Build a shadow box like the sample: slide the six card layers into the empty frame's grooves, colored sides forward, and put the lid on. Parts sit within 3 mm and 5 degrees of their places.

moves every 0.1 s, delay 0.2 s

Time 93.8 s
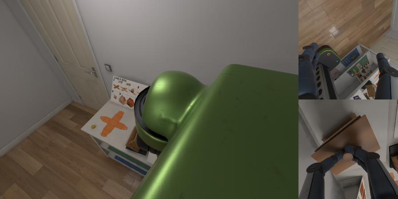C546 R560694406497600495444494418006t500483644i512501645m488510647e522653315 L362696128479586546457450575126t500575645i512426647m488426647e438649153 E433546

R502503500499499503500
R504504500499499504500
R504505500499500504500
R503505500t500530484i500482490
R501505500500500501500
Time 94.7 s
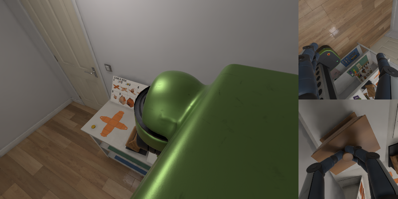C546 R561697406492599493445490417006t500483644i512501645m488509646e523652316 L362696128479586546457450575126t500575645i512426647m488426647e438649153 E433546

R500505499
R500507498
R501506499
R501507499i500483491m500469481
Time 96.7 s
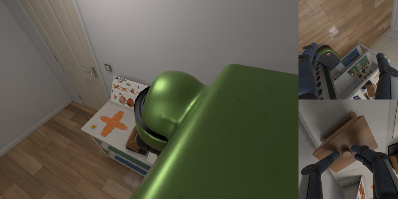C546 R561694406492599494445490417049t500462645i512527646m488530647e523652317 L362696128479586546457450575126t500575645i512426647m488426647e438649153 E433546

R495465486512500495500t500476501i500526501m500527500
R493466480516500494500t500483501i500527501m500527500
R489471471519500493500t500488499i500518500m500516500
R487477466520500492500i500510499m500511499
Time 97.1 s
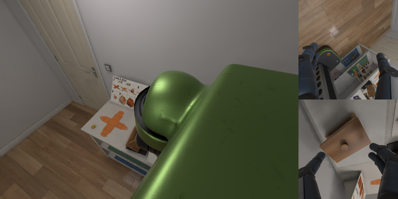C546 R559682403497600507445504417115t500431646i512564647m488563647e520655308 L362695128479586546457450575126t500575645i512426647m488426647e438649153 E433546

R486486463520500492500t500496499
R486493463520500492500t500498500
R488498467519500493500i500501500
R490500472517500493500
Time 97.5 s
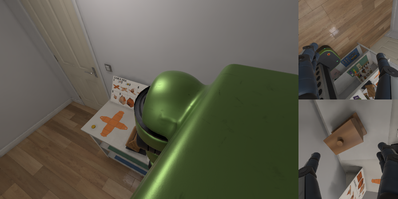C546 R555676391507595531446530421126t500425645i512573646m488574646e511659286 L362696128479586546457450575126t500575645i512426647m488426647e439649153 E433546

R493500480513500495500
R496501487508500497500
R498501494504500499500
R500501498502500499500
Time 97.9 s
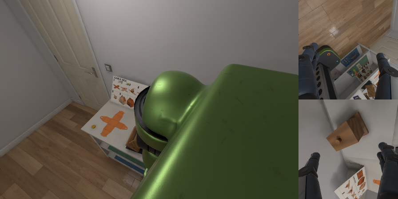C546 R552675384514588546449546428126t500425645i512574646m488574646e504657269 L362696128479586546457450575126t500575645i512426647m488426647e439649154 E433546

hold
hold
hold
hold
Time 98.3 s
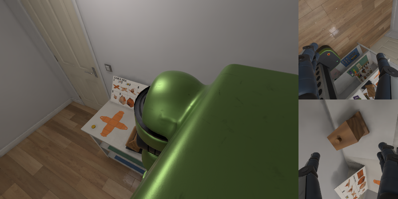C546 R551676383514587548449548428126t500425645i512574646m488574646e503657266 L362696128479586546457450575126t500575645i512426647m488426647e438649153 E433546

hold
R502502501
R502502502
hold
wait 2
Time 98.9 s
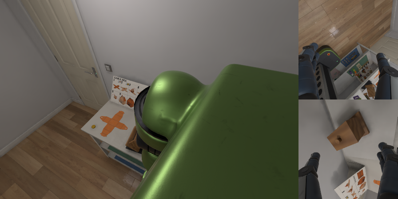C546 R551676383514587548449548428126t500425645i512574646m488574646e503657267 L362696128479586546457450575126t500575645i512426647m488426647e439649153 E433546

hold
hold
hold
hold
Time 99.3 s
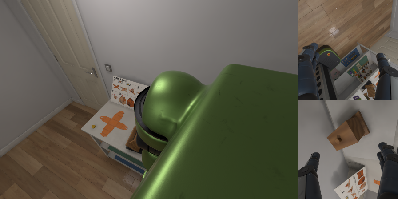C546 R551676383514587548449548428126t500425645i512574646m488574646e503657267 L362696128479586546457450575126t500575645i512426647m488426647e439649153 E433546

hold
hold
hold
hold
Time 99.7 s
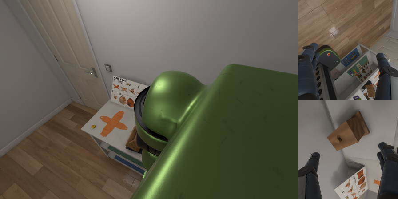C546 R551676383514587548449548428126t500425645i512574646m488574646e503657267 L362696128479586546457450575126t500575645i512426647m488426647e439649153 E433546

done
